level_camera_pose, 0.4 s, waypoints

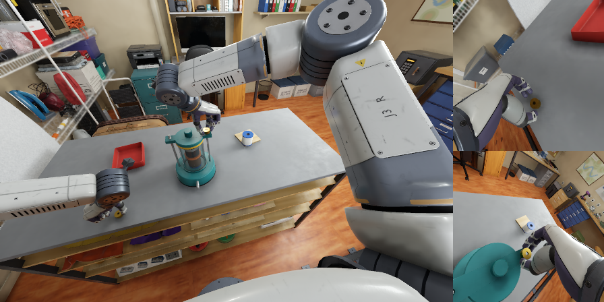R -75 339 450, 0 100 0, 61 0 79, 21, tips 15 27 124, 24 62 126, 6 64 126, -10 40 66, -22 39 60. L -394 532 224, 0 100 0, 100 0 0, 40, tips 14 -20 124, 23 -75 125, 6 -74 125, -10 -41 58, -22 -41 53. Base. Camera 567, 0 71 70, 100 0 0
R481585363500600500561500579021t500500500i500500500m500500500r500500500l500500500 L401633306500600500600500500040t500500500i500500500m500500500r500500500l500500500 B500500500

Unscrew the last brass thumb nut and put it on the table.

R481585362499600500515500599003t502530490i498487495m500488494r500500496l501501496 L401620306500600500600500500041t500502500i500501499m500499500r500500505l501502506
